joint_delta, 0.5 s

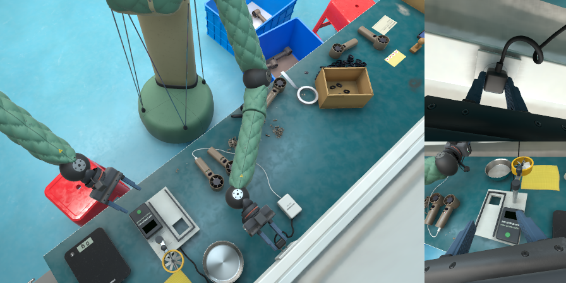R joints 97 22 -132 89 -5 7 -81, 872 58 209, 27 72 -64, 94 -34 1, 75. L joints 26 27 -21 71 -59 -54 92, 967 570 149, 70 71 1, -71 70 0, 35. Torso joints 803. Camera 1084 362 1221, -40 -4 -91, -8 100 -1

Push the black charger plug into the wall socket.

R499499500497500502500500 L514500500475501516508490
